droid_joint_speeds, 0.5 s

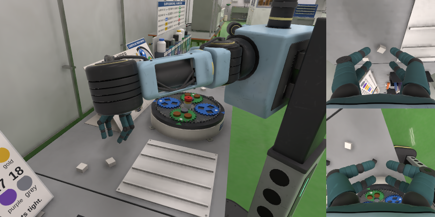R joints 73 80 -70 125 -91 95 38, 383 -309 155, 0 0 -100, -99 -11 0, 19, tips 19 -17 109, 19 18 109, -19 17 109, -19 -17 109. L joints 85 89 -99 126 -106 97 -114, 321 414 83, -16 30 -94, -88 -47 1, 41, tips 19 28 132, 19 -29 132, -19 -30 131, -19 29 131. Torso joints 681. Base. Camera -222 680 503, 66 -58 -47, -65 -76 3

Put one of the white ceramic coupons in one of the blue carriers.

[0.00, 0.00, 0.00, 0.00, 0.00, 0.00, 0.00, 0.83, 0.000, 0.000, 0.000, 0.000, 0.000, 0.000, 0.000, 0.000, 0.000, 0.000, 0.000, 0.000, -0.05, 0.16, 0.04, -0.25, -0.06, -0.12, -0.35, 0.66, 0.000, 0.000, 0.000, 0.000, 0.004, 0.002, 0.000, 0.005, 0.002, 0.000, -0.002, 0.002, 0.000, 0.000, 0.000, 0.000]
